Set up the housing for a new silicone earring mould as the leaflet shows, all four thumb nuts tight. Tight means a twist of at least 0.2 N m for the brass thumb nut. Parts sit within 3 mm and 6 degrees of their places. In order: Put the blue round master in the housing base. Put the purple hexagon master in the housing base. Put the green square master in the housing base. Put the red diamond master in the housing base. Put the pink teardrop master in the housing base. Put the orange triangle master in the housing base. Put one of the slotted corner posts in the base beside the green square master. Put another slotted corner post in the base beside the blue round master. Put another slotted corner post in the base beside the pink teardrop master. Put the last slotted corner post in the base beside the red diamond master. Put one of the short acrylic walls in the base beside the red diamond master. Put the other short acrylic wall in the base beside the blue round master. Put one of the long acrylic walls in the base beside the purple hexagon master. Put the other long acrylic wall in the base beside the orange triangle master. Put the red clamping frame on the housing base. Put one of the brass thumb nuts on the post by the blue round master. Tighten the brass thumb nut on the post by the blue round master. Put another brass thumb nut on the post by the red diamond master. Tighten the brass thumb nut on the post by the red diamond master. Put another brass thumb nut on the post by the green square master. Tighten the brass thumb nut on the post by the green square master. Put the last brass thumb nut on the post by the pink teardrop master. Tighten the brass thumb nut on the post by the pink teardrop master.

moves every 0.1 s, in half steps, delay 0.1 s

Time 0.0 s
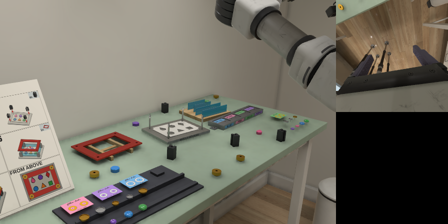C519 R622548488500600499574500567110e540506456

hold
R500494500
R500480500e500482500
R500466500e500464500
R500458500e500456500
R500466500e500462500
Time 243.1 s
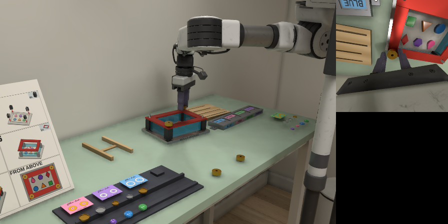C519 R519610586500600500465500406033e527529499

R500500500500380500500
R500500500500378500500
R500500500500378500500
R502500500502380500500
R500500500502396500486
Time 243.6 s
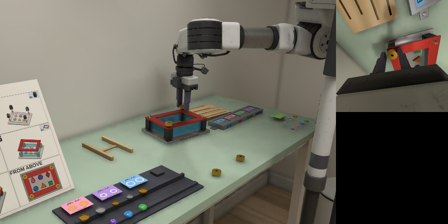C519 R518610586500600500568500427033e527530499

R500500500500478500500
R500500500498566500500e498500504
R500500500498612500500
R500502500500620500500
R498502500500620500500
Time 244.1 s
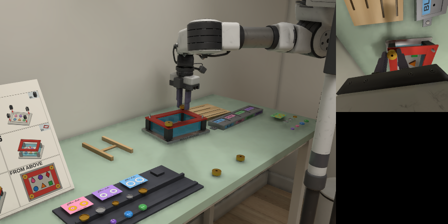C519 R519610586500600500557500418026e527530499

R498502500500620500500e500498502
R498502502500620502500
R498502502500620502490
R498502502500620502500
R498502502500622500500
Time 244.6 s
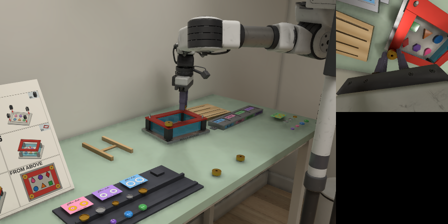C519 R519610586500600500454500411026e527528499

R498502502498622500500
R498502502498620502500
R498502502500620502500e500502500
R498502504500620500500
R500502504500622500500
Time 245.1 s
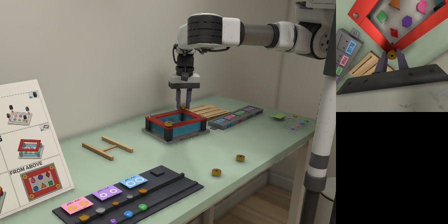C519 R519610586500600500400500490026e527527500

R500502504500622500500
R500502504500620500500
R500502504500620500500
R500502502500622500500
R502502502500622500500
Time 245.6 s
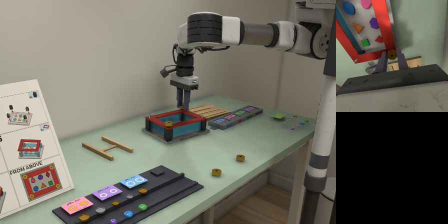C519 R518610586500600500446500584026e527526500

R502502502500620500500
R502502502500620500500e500502500
R502502502500620500500
R502502502498620500500
R502502502498622500500
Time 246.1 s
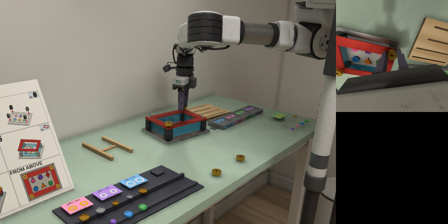C519 R518610586500600501560500580026e527525500

R502502500498614500500
R500500500500572500500
hold
R500500500500504500500
hold
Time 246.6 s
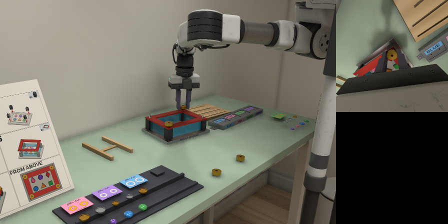C519 R519610586500600500596500527026e527525500

hold
R500500500500452500510e500506498
R500500500500402500506
R500500500500380500500
R500500500500380500500
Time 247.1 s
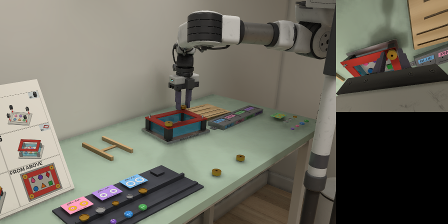C519 R519610586500600500575500566036e527526500

R500500500502380500500
R500500500502378500500e501508494
R500500500502378500500
R500500500500380500500
R500500500500380500500
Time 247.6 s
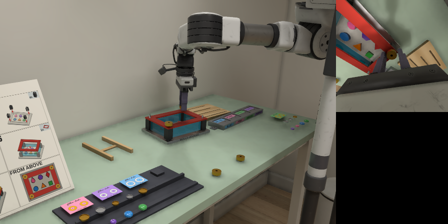C519 R519610586500600500464500593032e527526500

R500500500502380500500
R500500500502380500500
R500500500502380498500e500508500
R500500500502378498500
R500500500502378500500
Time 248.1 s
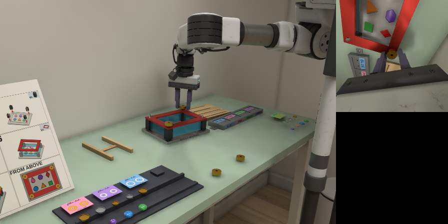C519 R518610586500600500401500510032e527527500

R500500500500380500500e500508498
R500500500500380500500
R500502500500380500500
R500500500500380500500
R500500500502380500500
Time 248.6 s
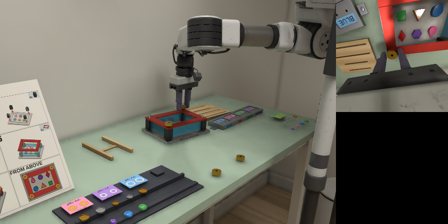C519 R519610586500600500437500423032e527528499

R500500500502378500500
R500500500500378500500e500512498
R500500500500380500500
R500500502502380500500
R500500500502380500500
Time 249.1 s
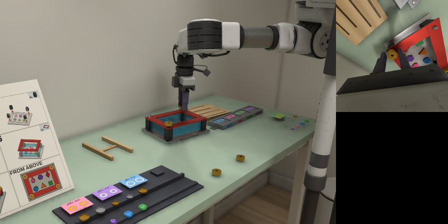C519 R519610586500600500541500409032e527530499

R500500500500380498500
R500500500500396498486
R500500500500476500500
R500500500500564502500
R500500500500612500500
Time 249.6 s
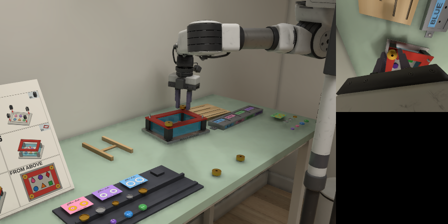C519 R519610586500600500581500442032e527531499

R500500500498620500500
R500500500500620500500
R500500502500620500500e500500500
R500500502500620500493
R500500502500622502504
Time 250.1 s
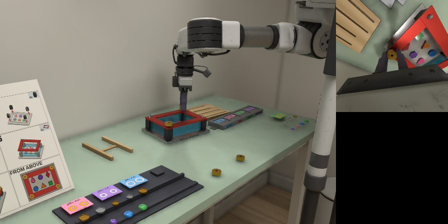C519 R519610586500600500496500400025e527530499

R498500502500622502500
R498500502500620500500
R500500502498620500500
R500500502498620502500
R500500502500622502500
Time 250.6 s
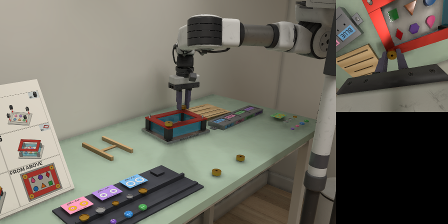C519 R519610586500600500409500458025e527528500

R500500502500622500500e500502500
R500500502500620500500
R500500502500620500500
R500500502500622500500
R500500502500622500500
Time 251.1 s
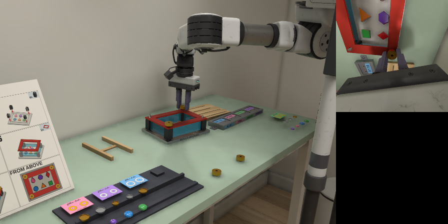C519 R519610586500600500429500570025e527527500

R500500502500620500500
R500500502500620502500
R500500502498620502500
R500500502498620500500e498502504
R500500502498620500500
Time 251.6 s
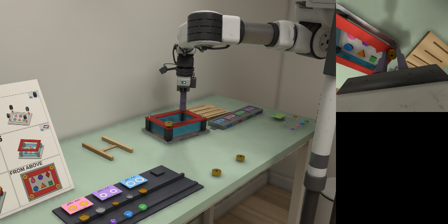C519 R518610586500600500520500598025e527526500

R500500502500622500500
R500500502500622500500
R500500502500604500510
R500500502500522500508
R500500502500434500500
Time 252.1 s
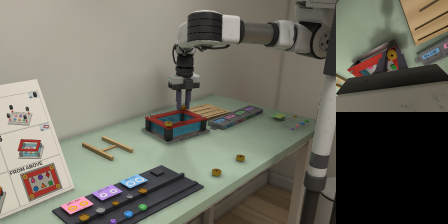C519 R519610586500600500592500538025e527525500

R500500500500388500500e500508498
R500500498500380500500
R500500498502380500500
R500500500502380500500
R500500500500380500500
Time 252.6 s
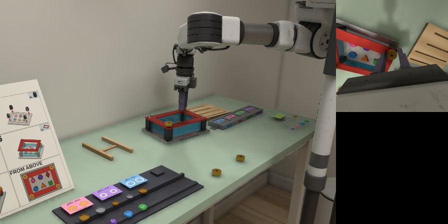C519 R519610586500600500518500598033e527526500

R500500500500380500500
R500500500502378500500
R500500500502378500500
R500500500502380500500e500512500
R500500500502380500500
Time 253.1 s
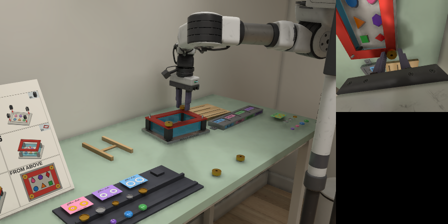C519 R519610586499600500414499552033e527527500

R500500500502380498500
R500500500500380498500
R500500500500380500500
R500500500500380500500
R500500500502378500500
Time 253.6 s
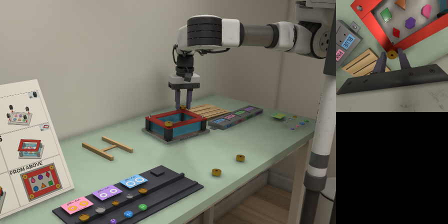C519 R519610586500600500415500447033e527528500

R500500500502378500500
R500500500500380500500
R500500500500380500500e500510500
R500500500500380500500
R500500500502380500500
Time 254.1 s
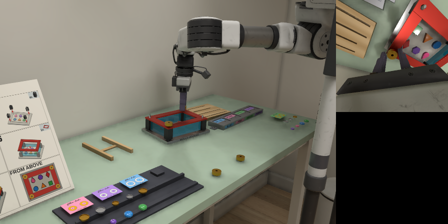C519 R519610586500600500509500400033e527530499

R500500500502380500500
R502500500502380500500
R500500500500378498500e500512498
R500500500500386498500
R500502500500428500500
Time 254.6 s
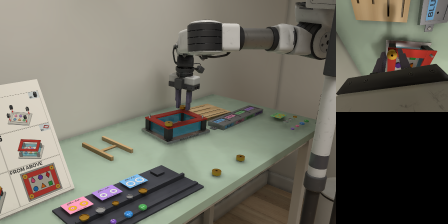C519 R519610586500600500588500453033e527531499

hold
R500500500500496500500
hold
R500500500500508500486
R500500500500550500500
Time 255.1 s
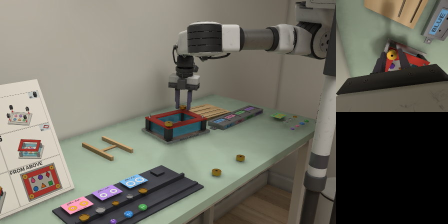C519 R519610586500600500596500472033e527532499

R500500500500594500500
R500500500500616500500
R500500500498620502500
R500500500498620502500
R500500502500616500493
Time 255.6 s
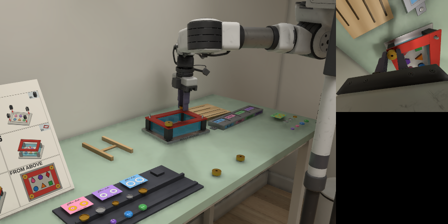C519 R519610586499600500529500404025e527530499

R498500502500588500504
R498500502500558500500e500504500
R498498502500544500500
R498498502500540500500
R498498502500540500500
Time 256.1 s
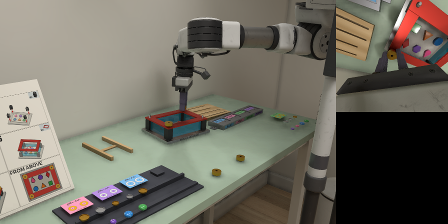C519 R519610586500600500475500403025e527530499

R498498502500546500500
R498498502500572502500
R498500502500602502500
R498500502500616502500
R498500502498620502500
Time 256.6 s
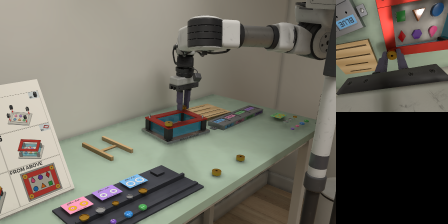C519 R519610586500600500420500440025e527529499

R500500502498622502500
R500498502500622500500
R500498502500620500500
R500500502500620500500
R500498502500620500500
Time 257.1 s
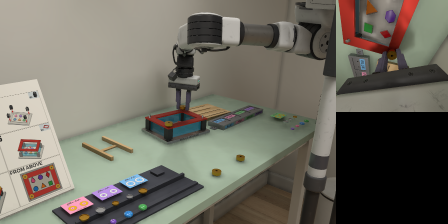C519 R519610586500600500415500553025e527527500

R500498502500620500500e500504498
R500498502500622500500
R500498502498622502500
R500498502498620502500
R500500502498620500500
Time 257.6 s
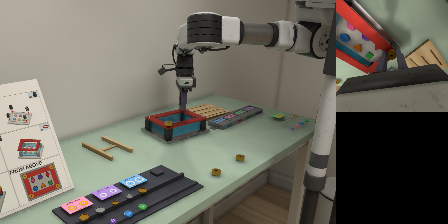C519 R518610586500600500498500600025e527527500

R500498502500622500500
R500498502500616500500
R500498502500588500500
R500498502500558500500
R500498502500544500500
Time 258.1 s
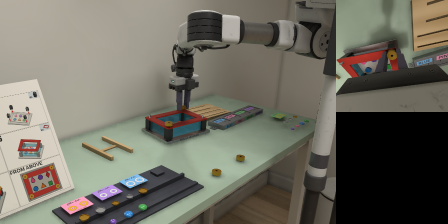C519 R519610586500600500582500557025e527525500

R500498502500540500500
R500498500500540502500
R500498500500528502510
R500498500500474500508e500506500
R500498502500416500500
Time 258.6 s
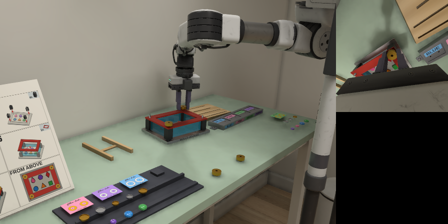C519 R519610586500600500594500534025e527525500

R500500500500386500500
R500500498500380500500
R500500498500378500500
R500500500502378500500e500508500
R500502500502380500500
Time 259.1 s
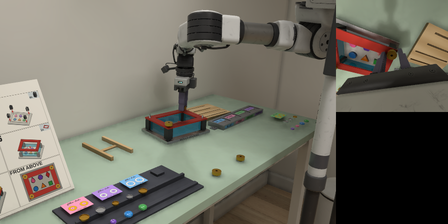C519 R518610586500600500518500598033e527525501

R500500500502380500500
R500500500500380500500
R500500500500380498500
R500500500502380500500
R500500500502378500500e501508494
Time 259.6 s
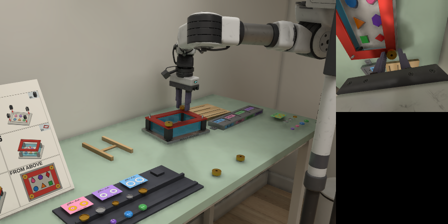C519 R519610586500600500415500552033e527527500

R500500500502378500500
R500500500502380500500
R500500500500380500500
R500500500500380500500
R500500502502380500500e500510500
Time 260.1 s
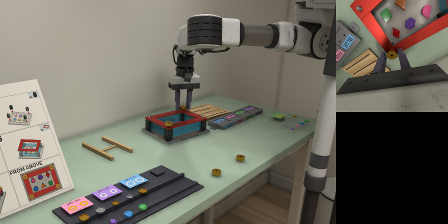C519 R518610586500600500410500457033e527528500

R500500500502380500500
R500500500502380500500
R500500500500380500500
R502500500500380498500
R500500500502378498500e500510500
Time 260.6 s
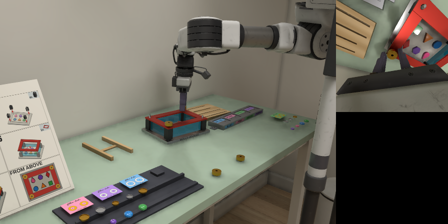C519 R519610586500600500497500400033e527529499

R500500500502378500500
R500500500500380500500
R500502500500380500500
R500500500500396500486
R500500500500478500500e500506500
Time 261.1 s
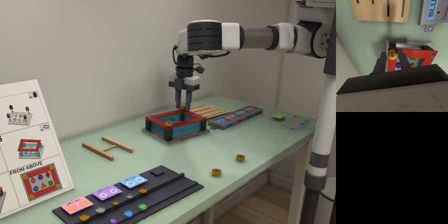C519 R519610586500600500588500452033e527531499

R500500500500566500500
R500500500500610500500
R500500500500620500500
R498500500498622502500
R498500500498622502492e500498500
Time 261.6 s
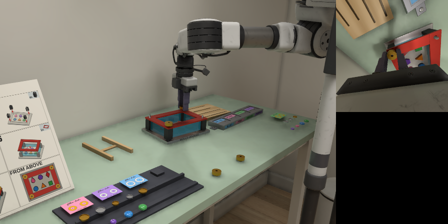C519 R519610586500600500539500408025e527530499

R500500502500620500500
R500500502500614500504
R500500502500588500500
R500500502500560500500
R500500502500544500500
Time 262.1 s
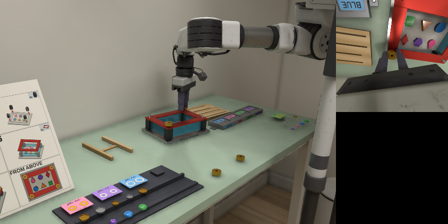C519 R519610586500600500448500415025e527529499

R500500502500540500500
R500500502500540500500
R500500502500544500500
R500500502500572500500
R500500502500602500500
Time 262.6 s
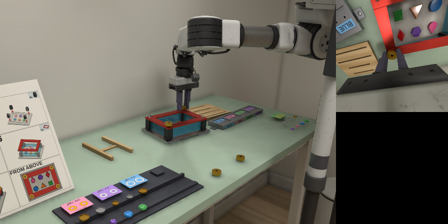C519 R519610586500600500418500443025e527529499

R500500502500616502500
R500500502500614502500
R500500502500588500500
R500500502500560500500
R500500502500544500500
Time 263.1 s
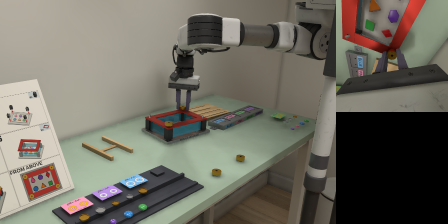C519 R519611586500600500404500529025e527527500

R500500502500540500500
R500500502500540500500
R500500502500544500500
R500500502500572502500
R500500502498602502500
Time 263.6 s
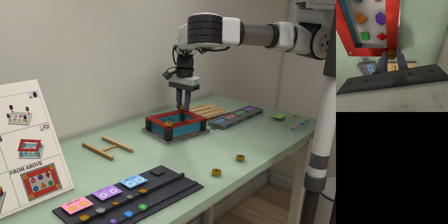C519 R519611586500600500424500565025e527527500

R500500502498618500500
R500500502500614500500
R500500502500588500500e500504498
R500500502500558500500
R500500502500544500500
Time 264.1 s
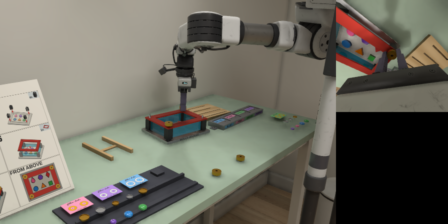C519 R519611586500600500509500600025e527526500

R500500502500540500500
R500500502500540500500
R500500502500544500500
R500500502500572500500
R500500502500602500500
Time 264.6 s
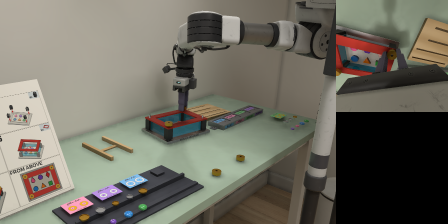C519 R519611586500600500544500590025e527526500

R500500502498616502500
R500500502498612502500
R500500502500572500500
R500498502500528500500
hold
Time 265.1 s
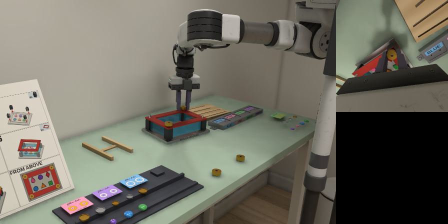C519 R519611586500600500596500528025e527525501

hold
R500498502502456500510e501508494
R500498502502414500508
R500498502502394500500
R500500502500392500500
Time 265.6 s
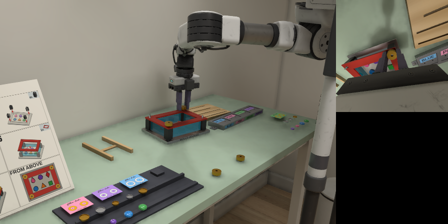C519 R519611586500600500579500561025e527526500

R500500502502392500500
R500500500502394500500
R500500498502394498500e501508494
R500500498500394498500
R500500500500394500500
